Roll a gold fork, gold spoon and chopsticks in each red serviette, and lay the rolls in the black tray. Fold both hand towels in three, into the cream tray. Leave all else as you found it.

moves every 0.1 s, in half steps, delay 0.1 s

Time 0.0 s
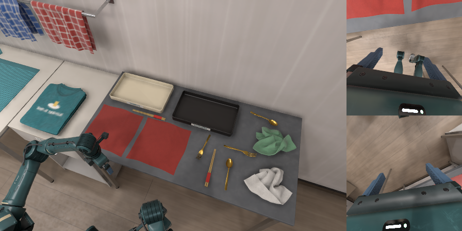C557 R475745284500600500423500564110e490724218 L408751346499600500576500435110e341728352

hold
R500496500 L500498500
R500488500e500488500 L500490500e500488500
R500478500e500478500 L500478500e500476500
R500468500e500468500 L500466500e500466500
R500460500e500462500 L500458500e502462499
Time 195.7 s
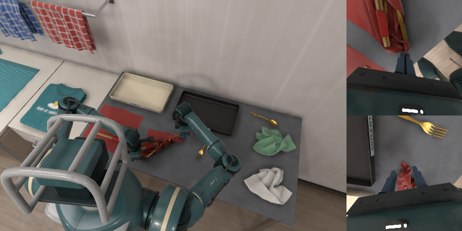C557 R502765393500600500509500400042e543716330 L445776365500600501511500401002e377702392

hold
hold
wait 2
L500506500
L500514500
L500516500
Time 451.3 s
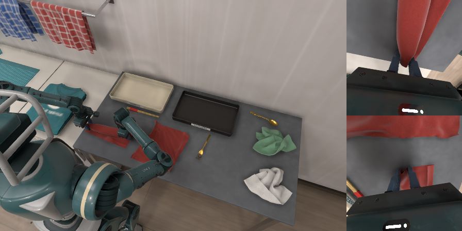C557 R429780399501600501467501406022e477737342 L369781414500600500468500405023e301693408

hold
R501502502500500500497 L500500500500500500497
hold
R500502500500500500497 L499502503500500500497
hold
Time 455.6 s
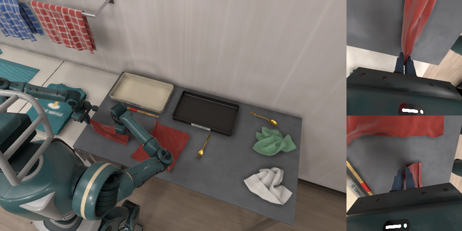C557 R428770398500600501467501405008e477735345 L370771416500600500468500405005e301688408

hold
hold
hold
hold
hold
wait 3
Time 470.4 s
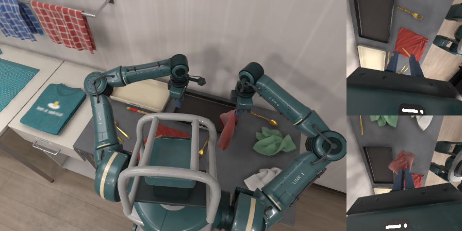C557 R555691373500600499493499400006e604655321 L498700392500600499467499405030e424657383

B459479499
B469484500
B484492500
hold
hold
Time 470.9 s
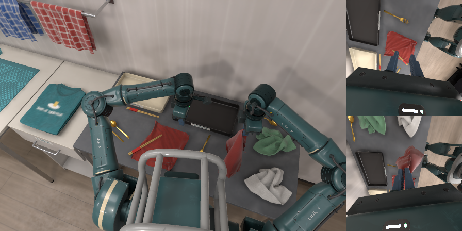C557 R558690353500600501492501400006e607655300 L501699373500600500467500406030e428657363

hold
L499500498
hold
hold
hold
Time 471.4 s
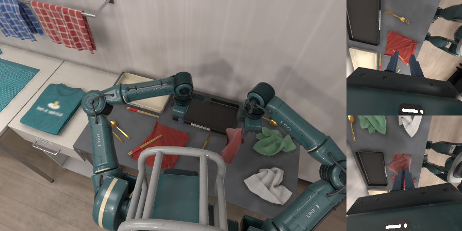C557 R558691354500600500492500400006e607655301 L501700374500600500467500406030e427657363

hold
hold
hold
hold
hold
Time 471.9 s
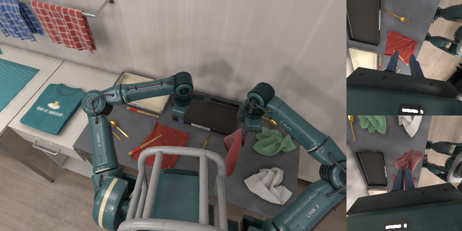C557 R558691354500600500492500400006e607655300 L501700374500600500467500406030e427657363

hold
hold
hold
hold
hold
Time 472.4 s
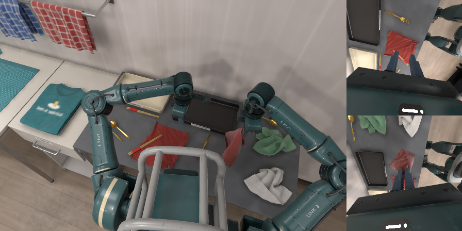C557 R558691354500600500492500400006e607655300 L501700374500600500467500406030e427657363

hold
hold
hold
hold
hold
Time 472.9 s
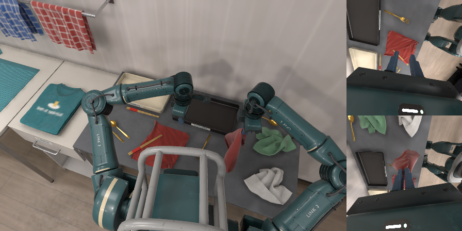C557 R558691354500600500492500400006e607655300 L501700374500600500467500406030e427657363

hold
hold
hold
hold
hold
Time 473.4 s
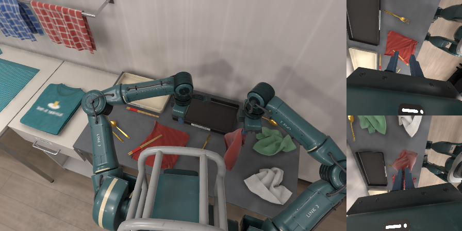C557 R558691354500600500492500400006e607655300 L501700374500600500467500406030e427657363

hold
hold
hold
hold
hold
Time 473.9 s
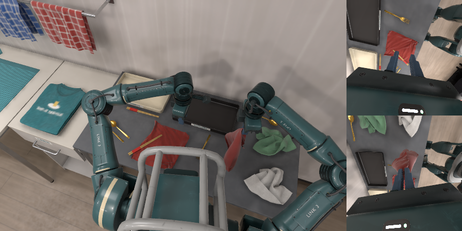C557 R558691354500600500492500400006e607655300 L501700374500600500467500406030e427657363

hold
hold
hold
hold
hold
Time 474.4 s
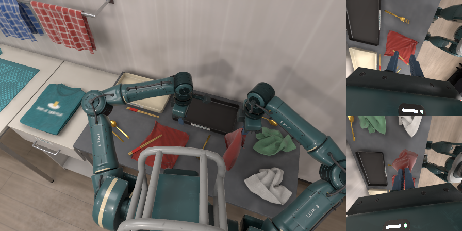C557 R558691354500600500492500400006e607655300 L501700374500600500467500406030e427657363

hold
hold
hold
hold
hold
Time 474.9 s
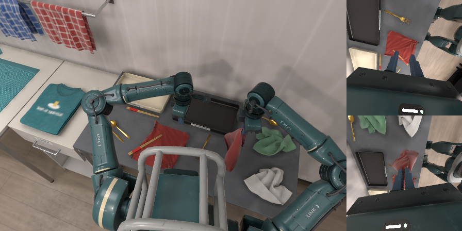C557 R558691354500600500492500400006e607655300 L501700374500600500467500406030e427657363

hold
hold
hold
hold
hold
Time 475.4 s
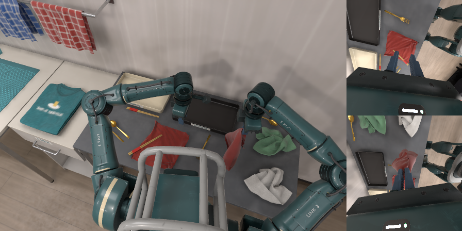C557 R558691354500600500492500400006e607655300 L501700374500600500467500406030e427657363

hold
hold
hold
hold
hold
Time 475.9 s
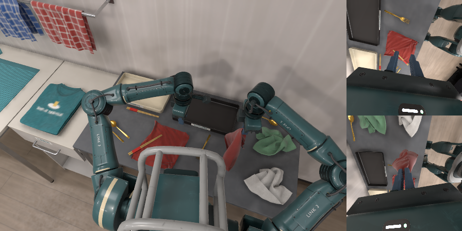C557 R558691354500600500492500400006e607655300 L501700374500600500467500406030e427657363

hold
hold
L505518502500486500500
L513538506500470500500
L516552507500466500500
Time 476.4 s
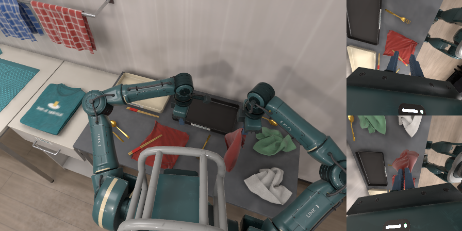C557 R558691354500600500492500400006e607655300 L502702374500600500474500403030e428657363

L516556507500466500497
L518562508500464500500
L521564509500464500500e516516509
L521566509500466500500e518514508
L521566509500466500500
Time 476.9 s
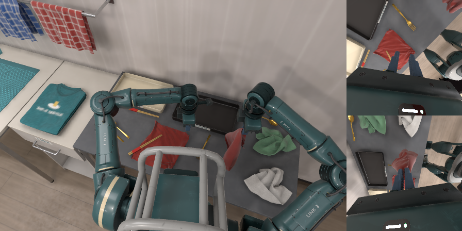C557 R558691354500600500492500400006e607655300 L507721377499600500510500401027e433663367

L521568509502466499500
L523566508501466497500
L523562508499466498500
L522560506500466500500
L522560506500466500500
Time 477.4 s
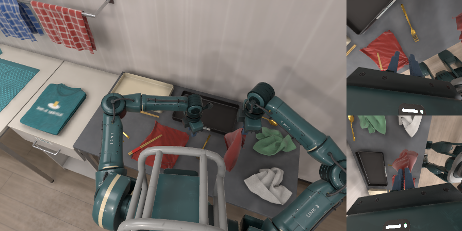C557 R558691354500600500492500400006e607655300 L512737379500600500539500408027e438669369

L524558508500466500500e530522505
L524558508502466499500e529520504
L526558507502466499500e536524503
L528558506500466500500
L528556506500466500500
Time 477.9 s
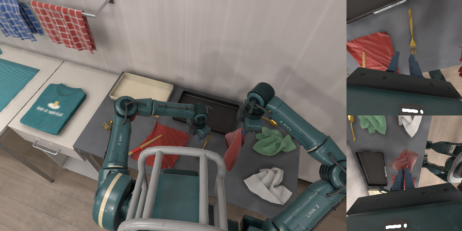C557 R558691354500600500492500400006e607655300 L520755380499600500569500427027e449678371

L526552505501468497500
L523546504501470497500
L519538503500472500500
L514530503500474500500
L509516501
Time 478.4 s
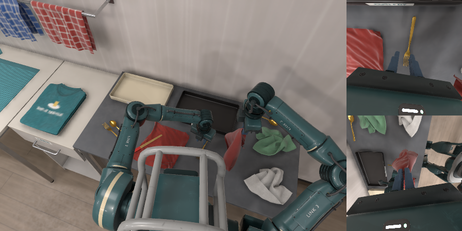C557 R558691354500600500492500400006e607655300 L525766381499600500585500448027e455684371

L503506501500496500500
L500500500
hold
L502502499
L507516502500498500500
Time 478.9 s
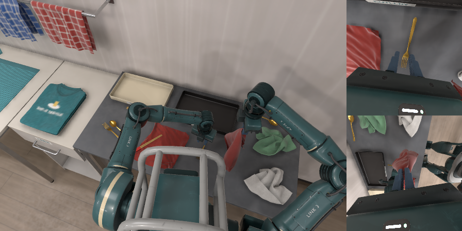C557 R558691354500600500492500400006e607655300 L526767381500600500587500451027e456686370

L513532499500496500500
L514540499500494500500e522516496
L513540499e519518495
L508534499
L504532499
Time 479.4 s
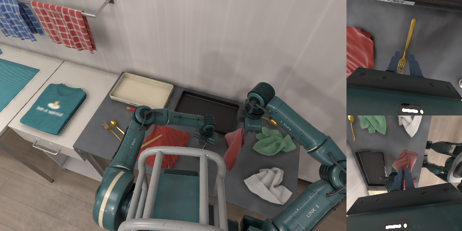C557 R558691354500600500492500400006e607655300 L529777381499600499589500454027e462691369

L500526500
L498520501
L498510501
L500504500
hold
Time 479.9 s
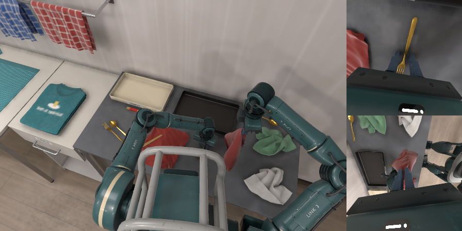C557 R558691354500600500492500400006e607655300 L529781381500600500589500454027e462694369

hold
L500500500500500500492
hold
hold
L500500500500500500492
hold
